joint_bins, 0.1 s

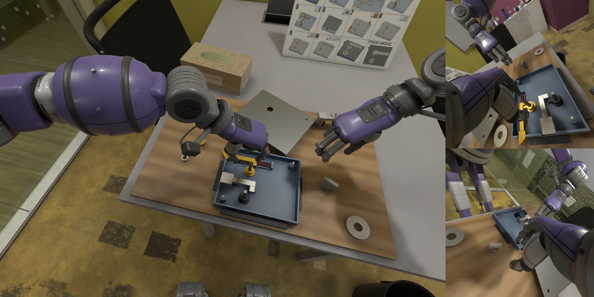R joints 113 73 -100 102 123 -66 -85, 409 -268 848, -1 1 -100, -20 98 1, 46, tips 15 16 125, 24 77 125, 7 77 125, -10 40 66. L joints 103 33 -93 113 78 -45 -9, 400 -57 834, 0 -5 -100, -4 100 -5, 24, tips 15 -19 124, 16 -74 125, 7 -43 73, -10 -40 66. Torso joints 381. Base. Head 0 58. Camera 171 0 1246, 53 0 -85, 0 -100 0

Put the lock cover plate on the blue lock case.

127 106 128 102 129 108 100 123 128 128 128 128 128 128 128 128 128 128 128 128 129 124 130 116 124 128 138 76 128 128 128 128 128 128 128 128 128 128 128 128 128 128 128 128 128 128
